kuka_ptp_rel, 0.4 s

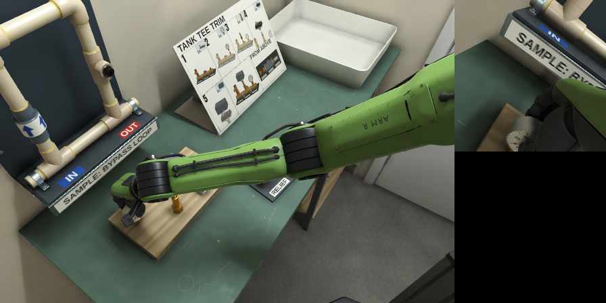R joints 18 31 66 -62 54, 527 -496 69, 0 0 -100, 53 -85 0, 17, tips 15 33 123, 24 65 125, 6 65 125, -10 40 59. Torso joints 884. Base. Camera 457 -32 773, -22 -60 -77, -93 36 -1

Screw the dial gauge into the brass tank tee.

PTP_REL {A1 0.36, A2 2.53, A3 12.03, A4 -14.20, A5 4.25}
GRIP(2.2)
SET_ring({ring_x 0.0, ring_y 1.0, ring_z -1.4})
